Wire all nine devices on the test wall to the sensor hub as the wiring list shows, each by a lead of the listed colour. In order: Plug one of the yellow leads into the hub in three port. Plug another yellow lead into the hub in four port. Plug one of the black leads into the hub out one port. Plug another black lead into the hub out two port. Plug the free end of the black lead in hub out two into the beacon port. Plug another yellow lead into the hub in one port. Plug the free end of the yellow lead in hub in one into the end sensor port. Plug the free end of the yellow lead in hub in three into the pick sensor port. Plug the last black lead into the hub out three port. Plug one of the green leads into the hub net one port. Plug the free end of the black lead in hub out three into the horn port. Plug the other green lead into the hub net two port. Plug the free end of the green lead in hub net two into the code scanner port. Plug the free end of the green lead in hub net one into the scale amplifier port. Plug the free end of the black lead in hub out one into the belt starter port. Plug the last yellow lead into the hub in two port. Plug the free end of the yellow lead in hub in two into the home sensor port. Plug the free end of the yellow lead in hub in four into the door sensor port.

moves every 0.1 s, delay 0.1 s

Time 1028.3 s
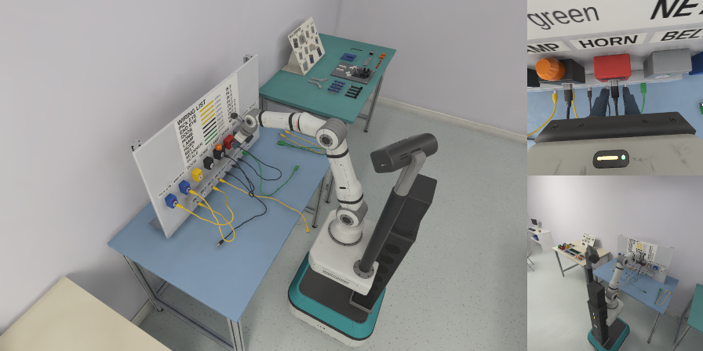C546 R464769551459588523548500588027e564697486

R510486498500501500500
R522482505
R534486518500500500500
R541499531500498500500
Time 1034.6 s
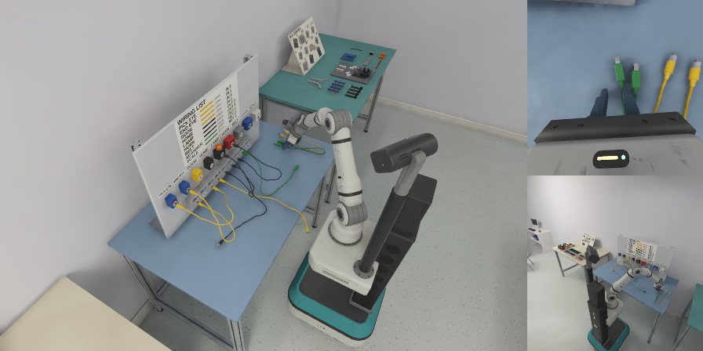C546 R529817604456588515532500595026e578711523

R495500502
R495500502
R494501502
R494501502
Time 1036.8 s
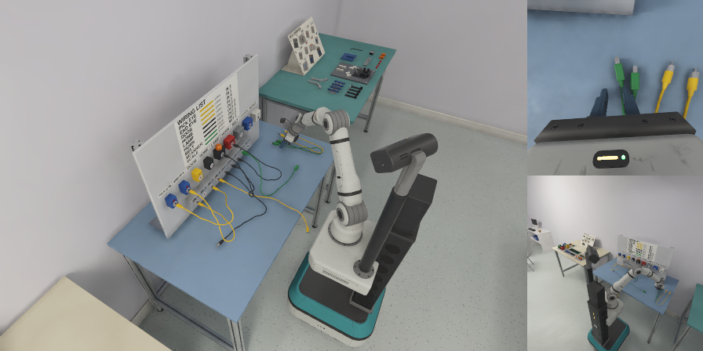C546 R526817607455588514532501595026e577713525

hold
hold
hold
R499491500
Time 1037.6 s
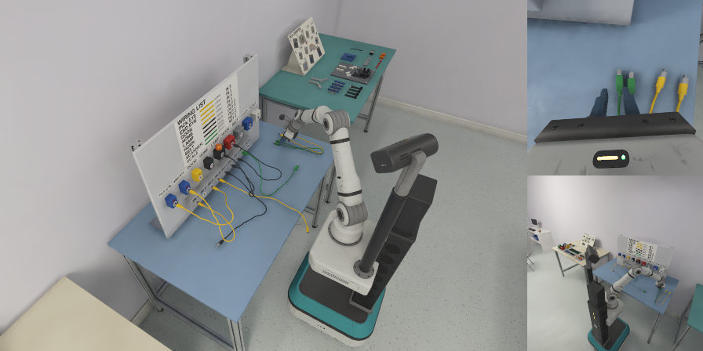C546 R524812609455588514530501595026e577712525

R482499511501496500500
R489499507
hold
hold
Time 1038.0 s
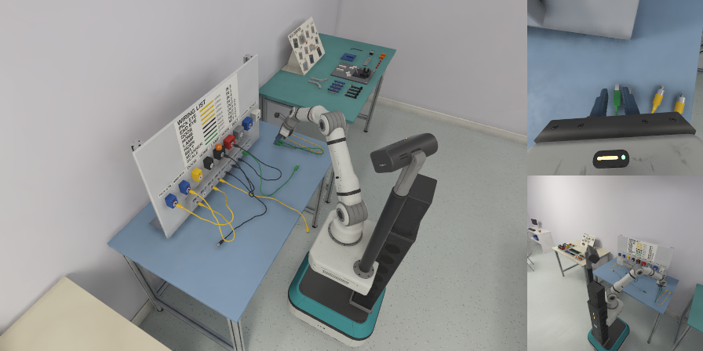C546 R517812613454588512526500597026e573716528

hold
hold
R502501499500504500500
R504502497500507500500
R505503496500508500500
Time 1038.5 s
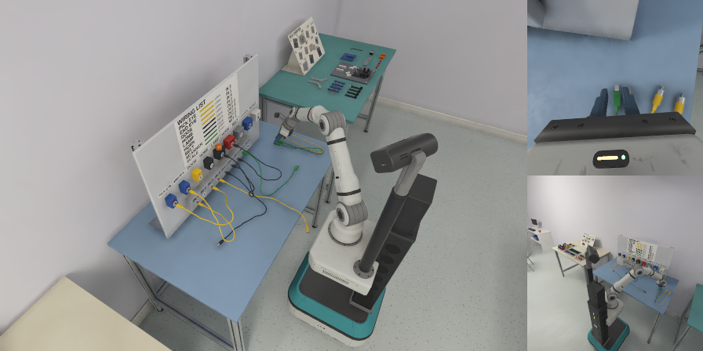C546 R518812612455588514529500596026e573715527

R504504497500507499500
R503506498500505499500
R502506499500503500500
hold
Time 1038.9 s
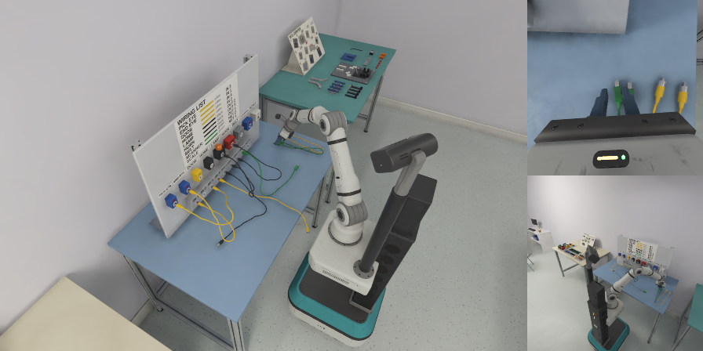C546 R519814611457588518537500593026e573714526

R501502500
hold
hold
R500501500
R499503500
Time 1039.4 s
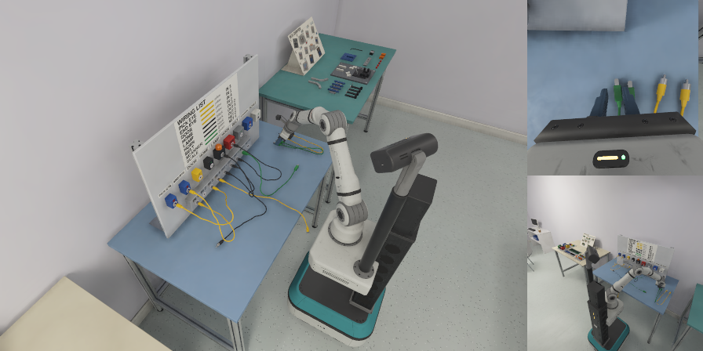C546 R520815611456588518538500593026e574714526

R499505500
R500500500
hold
hold
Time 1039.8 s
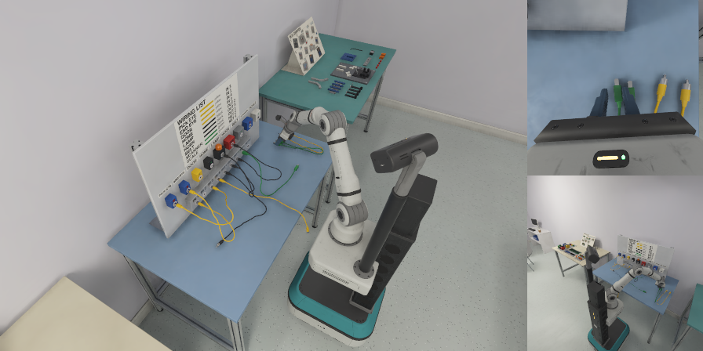C546 R520815611457588518538500593026e573714526

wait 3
R500499499
R500499499500501500500
hold
hold
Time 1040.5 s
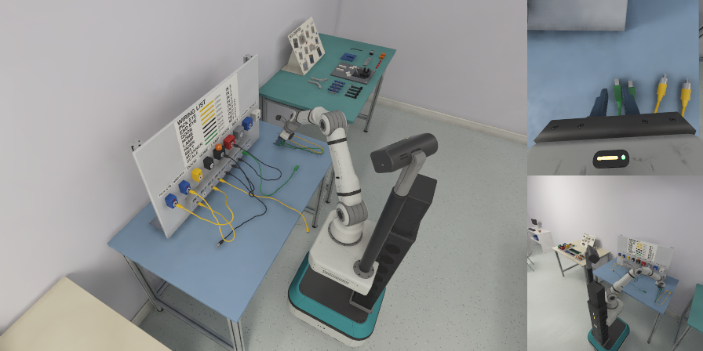C546 R520815611457588518538500592026e573714526

hold
R499499500
R498499500
R498501500
R499503500
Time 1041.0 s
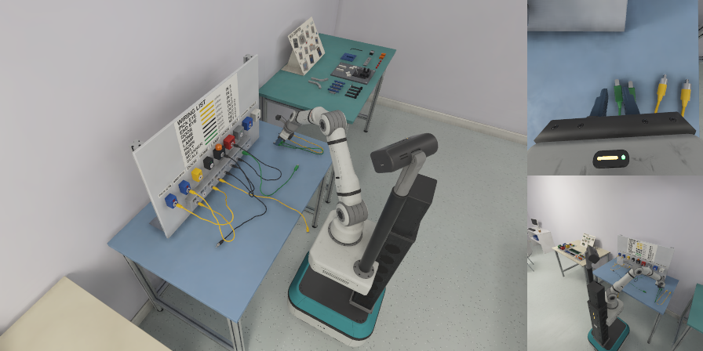C546 R519815611457588518538500592026e573714526

R500505500
R500507500
R500500500
hold
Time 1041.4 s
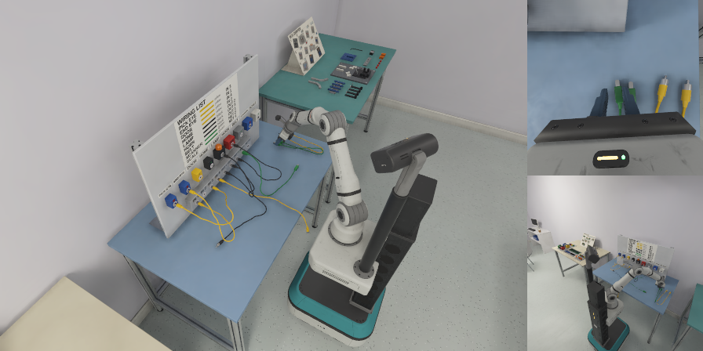C546 R519815611456588519538499592026e573714526

hold
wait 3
R500501499
R500501498
R499501497
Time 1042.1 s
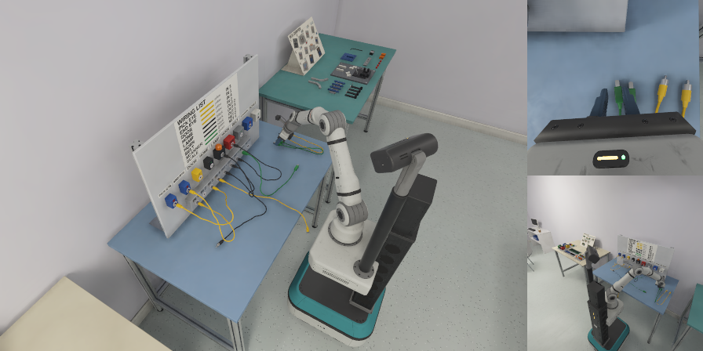C546 R519815611457588518538500592026e573714526

R498501495
R497502494
R498501494
R499500496
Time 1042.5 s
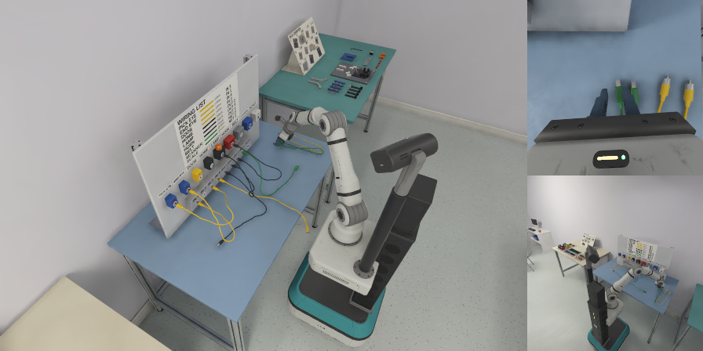C546 R518815609457588519538499592026e573713525

R499499499
R500498502
R501499503
R502499502
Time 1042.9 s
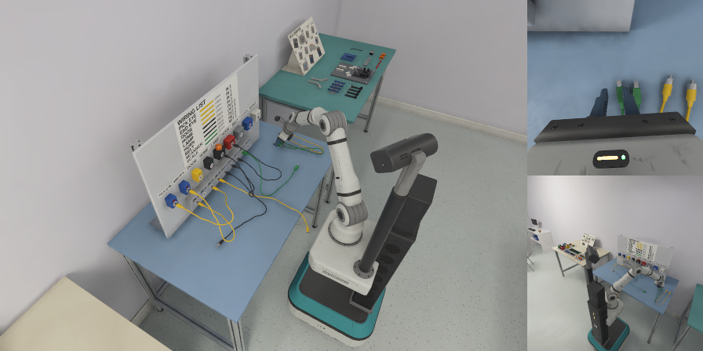C546 R518815609457588518538500592026e573713525

R501500501
hold
hold
R501500501
R504499502
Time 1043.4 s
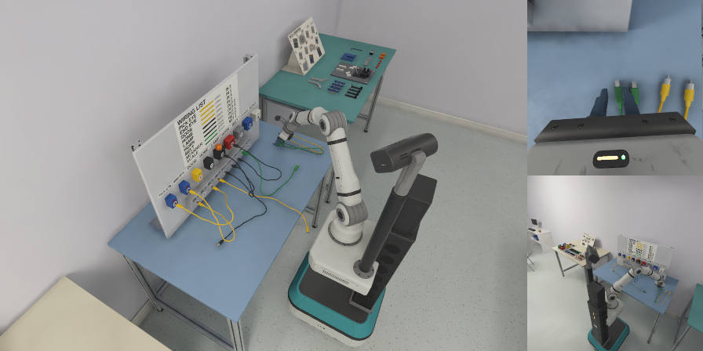C546 R518815610457588518538500592026e573714525

R505500502
R504500502
R502502501
R501503500
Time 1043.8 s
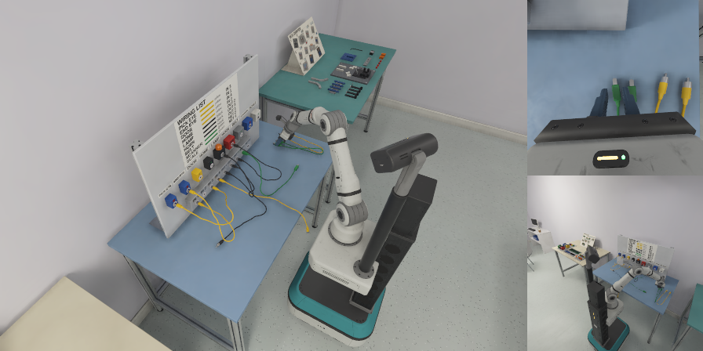C546 R520815610457588518538500592026e574714525

R500504499
R500504500
R500505500
R500505500
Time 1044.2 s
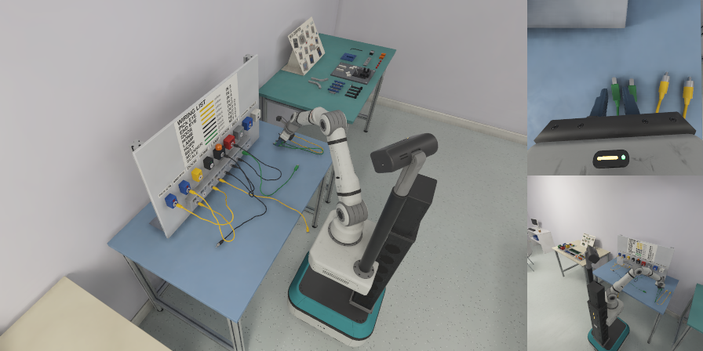C546 R520816610457588518538500592026e574714526

R500505500
R500504500
hold
hold
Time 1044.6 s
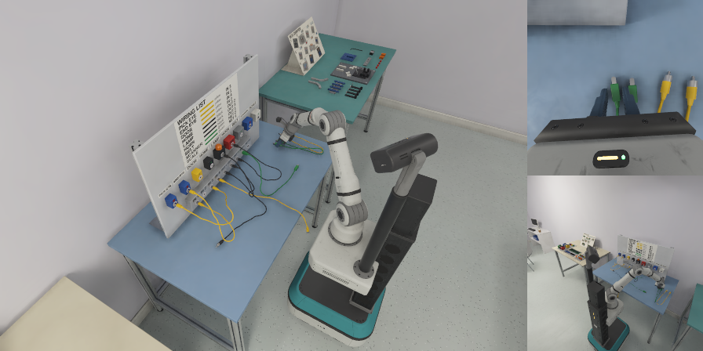C546 R520818611457588518538500592026e573715527

hold
R500500500500500499474
hold
hold
hold
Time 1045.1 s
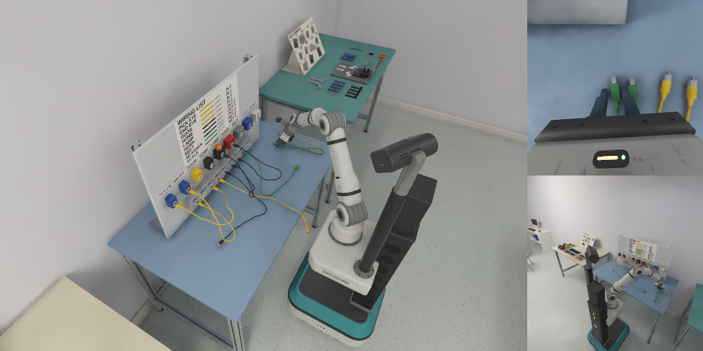C546 R520818610457589518538500592026e573715527

hold
hold
R500497500
R499488499499500501500
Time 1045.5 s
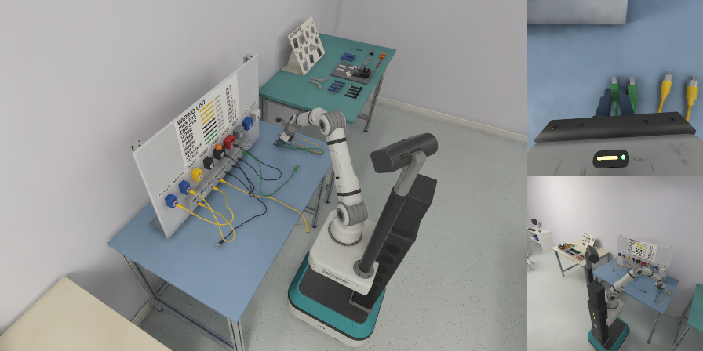C546 R520818610457589518538500592014e573715527

R497478496496500502500
R492471489487501506500
R487470483478501509500
R483474478472502512500
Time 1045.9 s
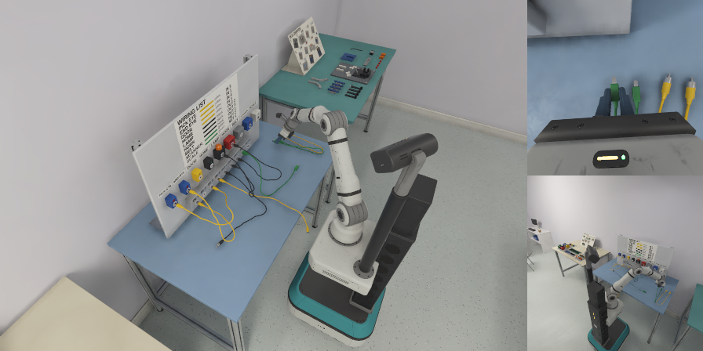C546 R518809608453588509539512591014e574713525

R481479475469502514500
R480484474468502515500
R480487475468502515500
R480488475469502515500
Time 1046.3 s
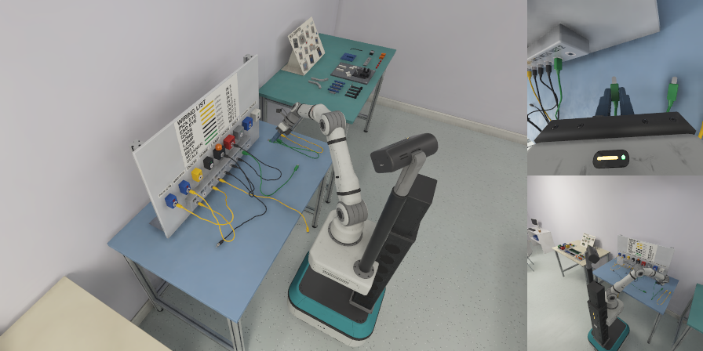C546 R511802598438575476536554576014e574718530

R480488475469502516500
R480489476469502516500
R480490477469502516500
R478491477470503516500
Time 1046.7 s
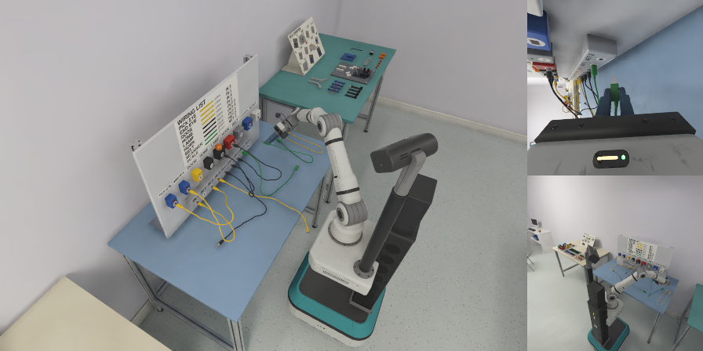C546 R503797588424545453523586545014e573725537

R475493479470503516500
R471498481472502515500
R470505487477501513500
R475511495487501508500
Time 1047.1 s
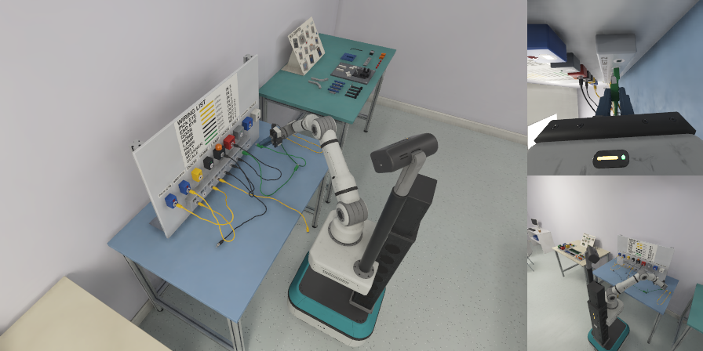C546 R492795580417508445504600508014e568733542

R483512501
R491508502
hold
R499501500
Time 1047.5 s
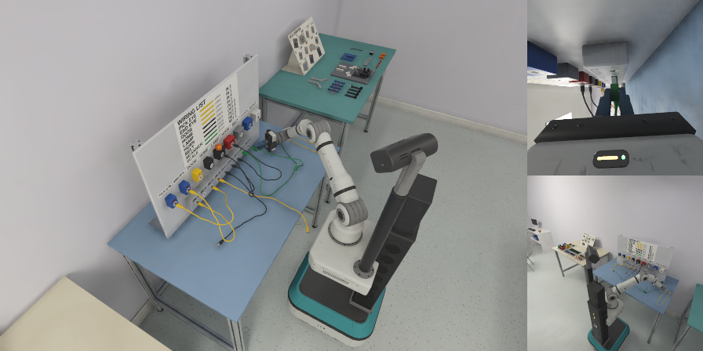C546 R486799580416500445500600500014e563741545

hold
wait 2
R500499500
R498499501
R496499502499501500500
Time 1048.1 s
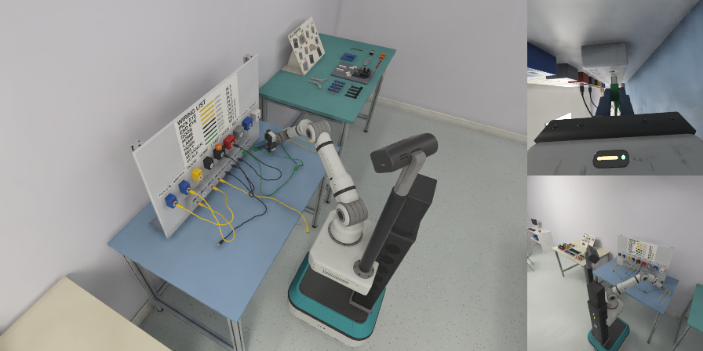C546 R486799580416500445500600501014e563741545

R494499503
R494499503
R495499503
R495500503
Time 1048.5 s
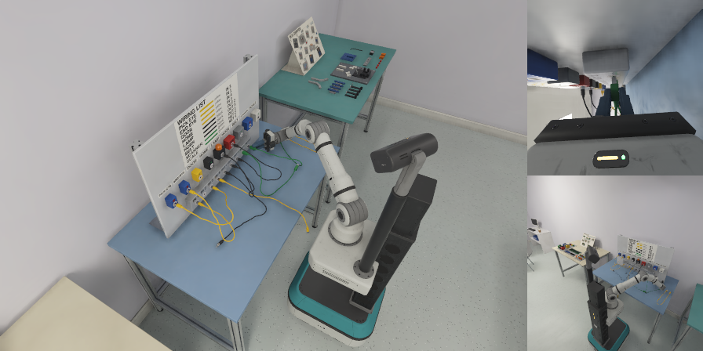C546 R484799581416500446500600500014e562742545

R495500503
R495501503
R494501504
R494501504
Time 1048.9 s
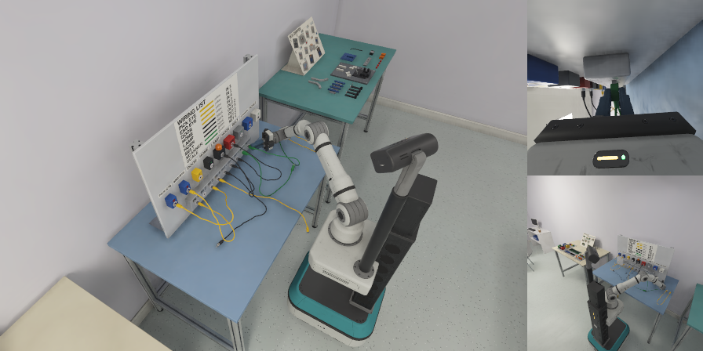C546 R482799582416499445499600500014e561744545

R493501504
R492501505
R491501505
R491501505
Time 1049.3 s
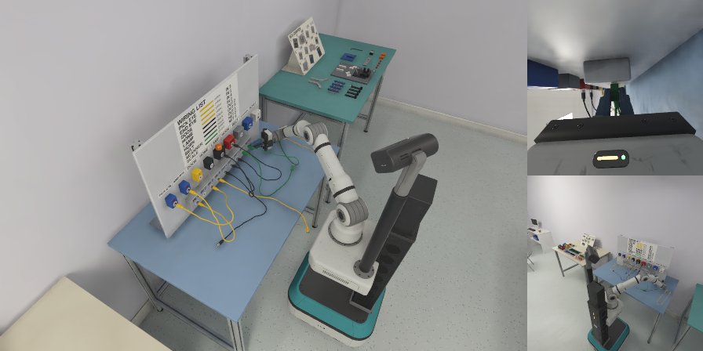C546 R481799583417499444500600500014e560745546

R499501501500501500500
hold
hold
hold
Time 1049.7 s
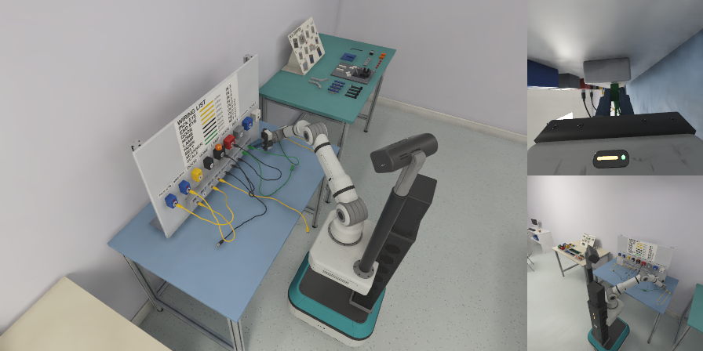C546 R481799583417499445499600500014e560745546

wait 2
R500501500500502499500
R501501500
hold
R502501500
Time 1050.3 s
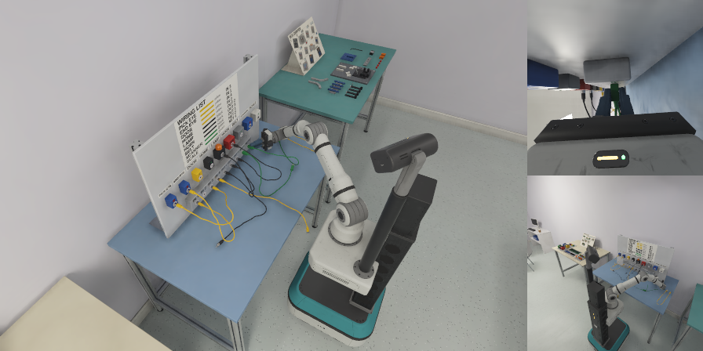C546 R481799583416499446500600500014e560744545

hold
hold
R500500500500500500500
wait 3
R500500500500500500514
R500500500500500500513
hold
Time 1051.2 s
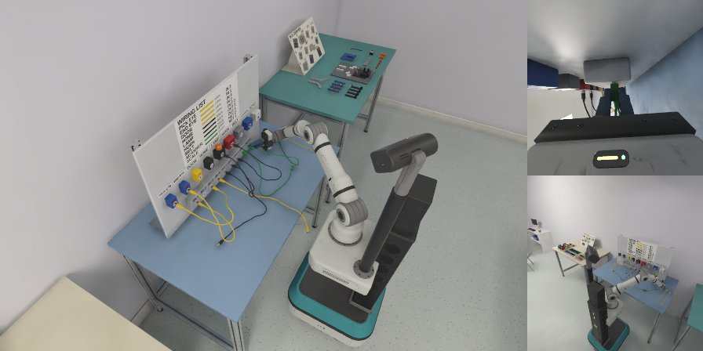C546 R481799583416499446499600500018e560744545

hold
hold
hold
R504499502
R512500508500500499500
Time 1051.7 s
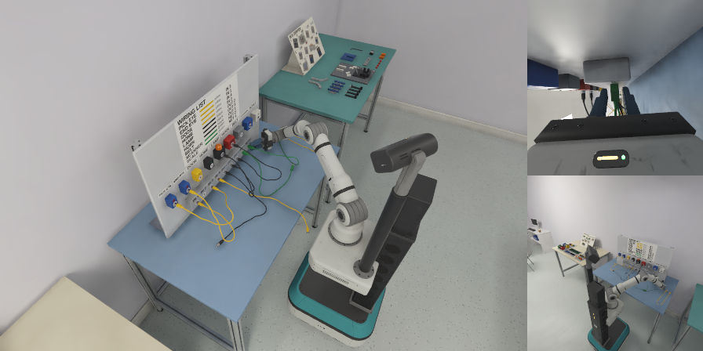C546 R481799583416499446499600500027e560744545

R521500516503501498500
R527501524508504495500
R527501528515507491500
R524502529521511486500
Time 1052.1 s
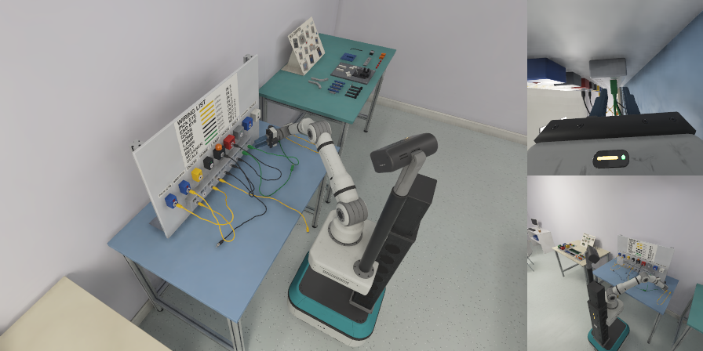C546 R490799591414510451506599510027e567742547

R519503527524513482500
R517503525525514480500
R516504524524514478500
R516504524524514477500
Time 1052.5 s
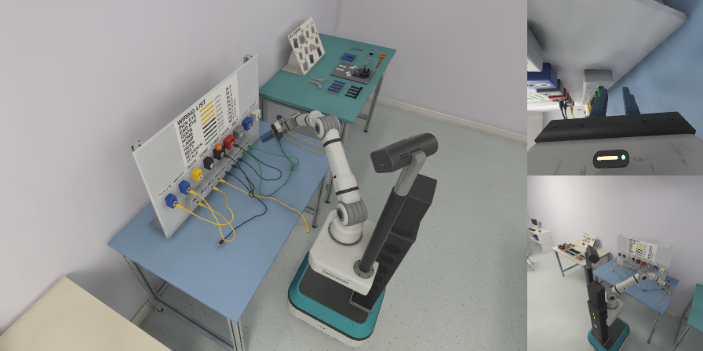C546 R497800601413541472531589535027e572731541

R516502523522514476500
R516502523521514475500
R517502524520514474500
R518502524519514474500
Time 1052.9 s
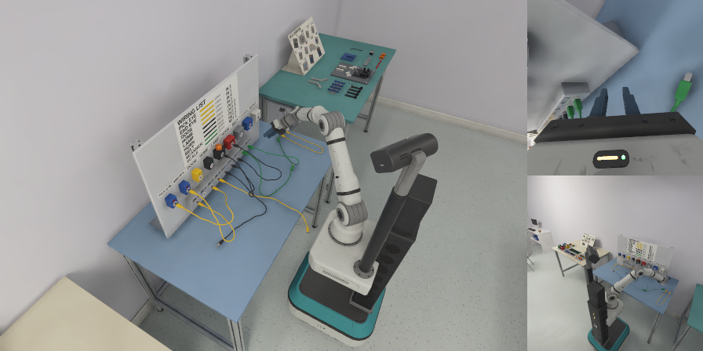C546 R503802610430571504564560548027e573718531

R519501524517514474500
R519502523514513475500
R518503522512512477500
R518507521510510479500
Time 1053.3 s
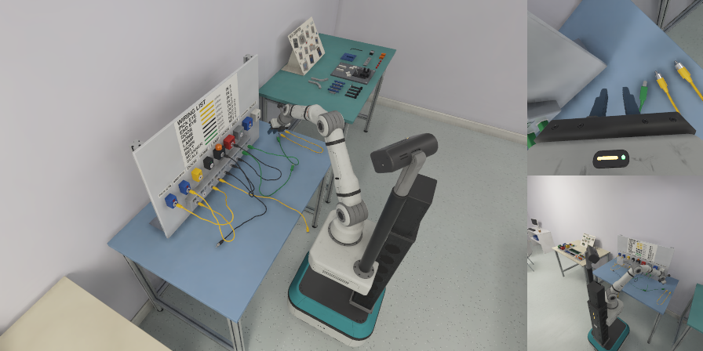C546 R511802620460586532586523544027e570713524

R515510518508509483500
R510514512505506488500
R506514507502504493500
R503510503
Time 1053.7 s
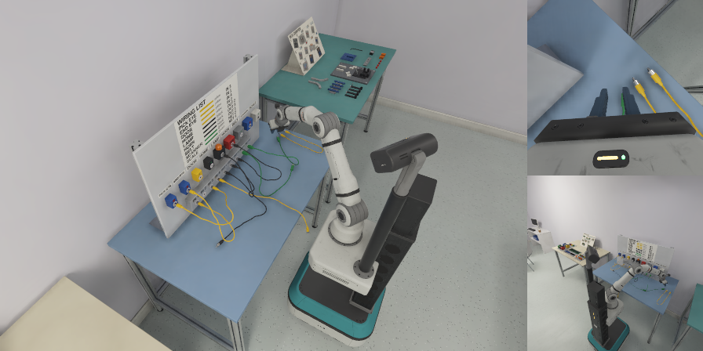C546 R516806626482588543593501537027e566716524

R501504501
hold
hold
R507505495500503500500
R513509490500507500500
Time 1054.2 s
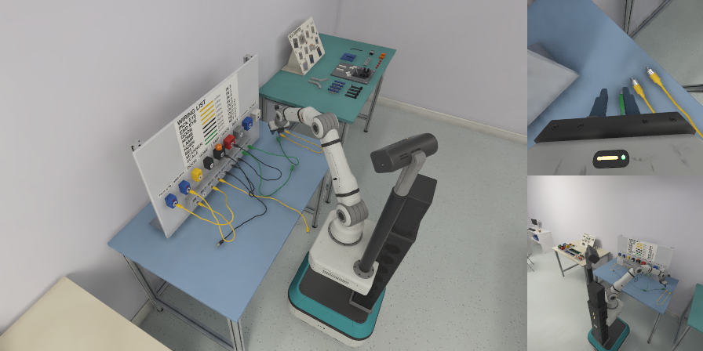C546 R517808626484588544593500536027e565717525

R515513489500508501500
R510515492501505501500
R505517496500503500500
R502515499
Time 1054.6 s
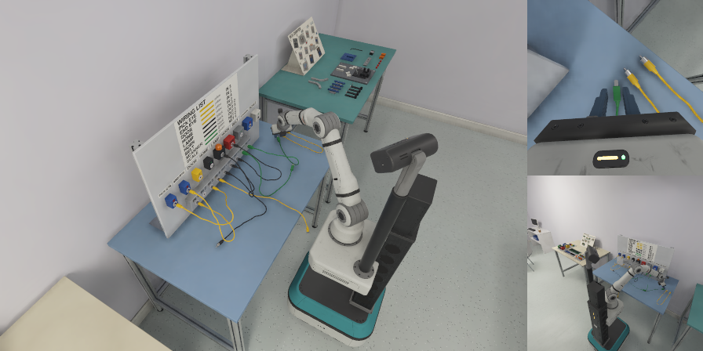C546 R521812623487588545596500528027e566715524

R500512500
R501509500
R500505500
hold
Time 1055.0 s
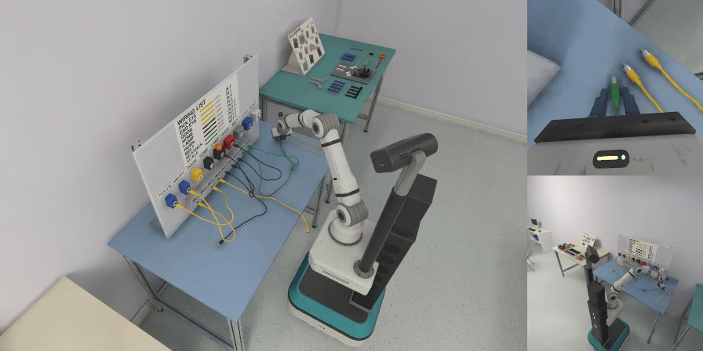C546 R522818623488588545596500527027e565717525

hold
hold
R500500500500500500473
hold
hold
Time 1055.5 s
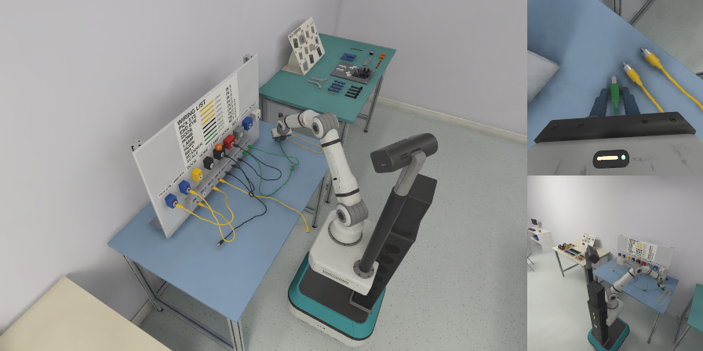C546 R522818623488588545596500527024e565717526

hold
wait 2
R500498499
R500489499
R499479498500499502500
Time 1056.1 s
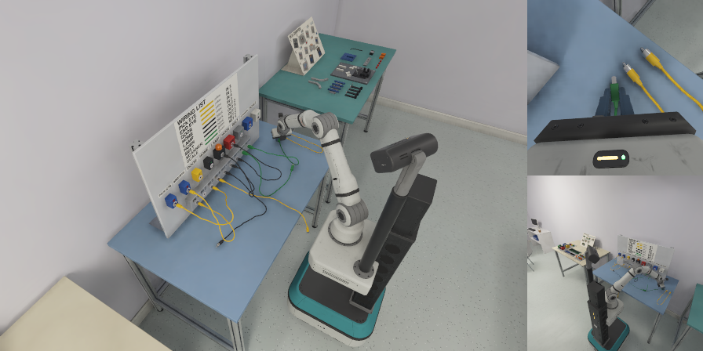C546 R522818623488588545596500527014e565717525

R496472495498496507500
R494472491496493513500
R491472488494491517500
R488473485492489520500
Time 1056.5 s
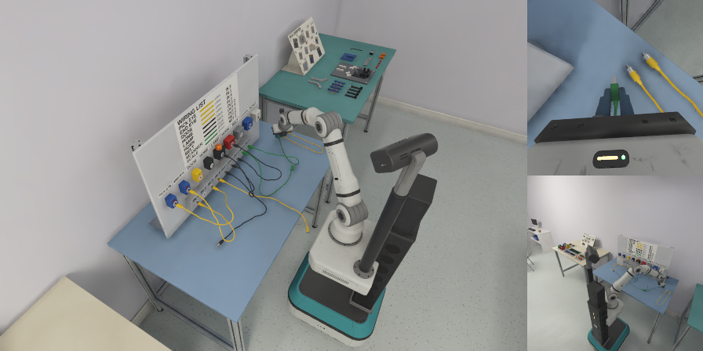C546 R520808620475588541594512532014e571711521

R486474481490487523500
R484474478488485526500
R483473474486484527500
R482473473483484528500
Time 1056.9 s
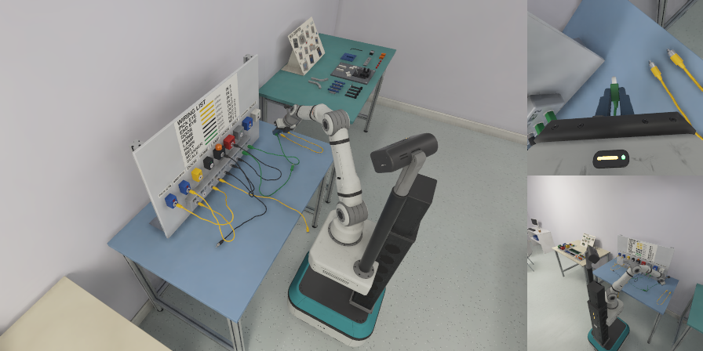C546 R514797612443579522578545543014e577709521

R483474472481484528500
R485474471480483527500
R486474470478483525500
R487473470477483524500
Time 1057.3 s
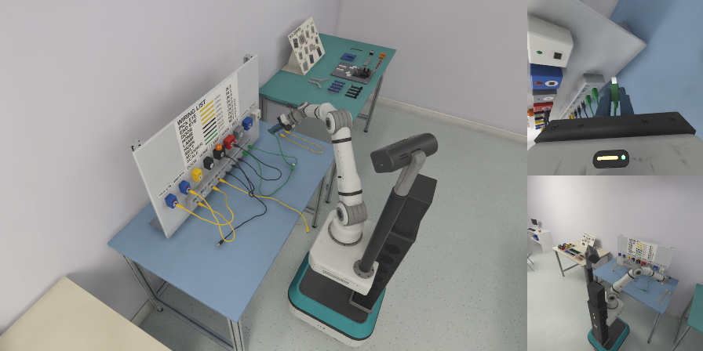C546 R509788603419558494551575542014e579712526

R486473470475483523500
R484471470474483521500
R476471472474483519500
R470473478476485516500
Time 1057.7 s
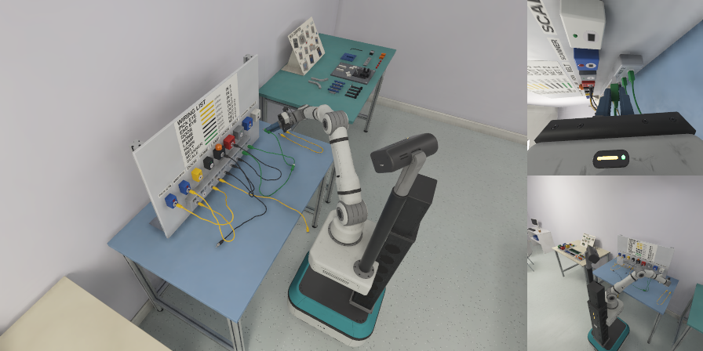C546 R502775590411519458513598518014e576722535

R470483490484490510500
R475493500
R485498503
R493500502
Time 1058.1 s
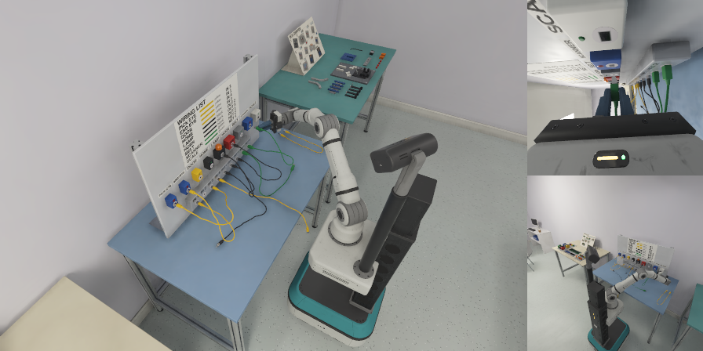C546 R492769586416500446500600501014e570729539

hold
hold
hold
hold
